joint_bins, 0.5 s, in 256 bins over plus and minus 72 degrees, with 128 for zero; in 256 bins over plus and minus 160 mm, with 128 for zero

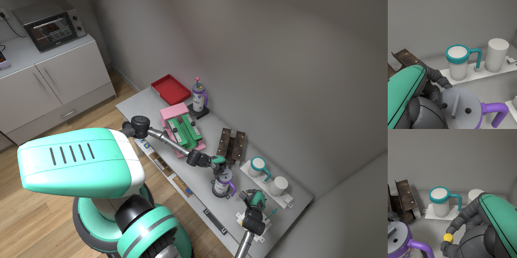R joints -14 59 20 123 72 -56 43, 446 -288 287, 12 60 -79, 98 -20 0, 4, tips 15 33 124, 16 58 125, 7 45 63, -10 42 56, -22 42 51. L joints 63 18 -80 102 25 -65 102, 471 -141 216, 4 -52 -85, -100 -7 0, 49, tips 15 -4 124, 15 -90 125, 6 -45 66, -10 -42 59, -22 -41 53. Torso joints 333. Base. Camera 33 -390 1265, 39 43 -81, 75 -66 1

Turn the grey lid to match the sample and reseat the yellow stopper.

128 128 128 128 128 128 128 1 128 128 128 128 128 128 128 128 128 128 128 128 128 128 128 135 134 126 118 166 157 80 90 128 127 128 128 129 128 128 129 127 128 127 127 128 127 127 128 128 128 128
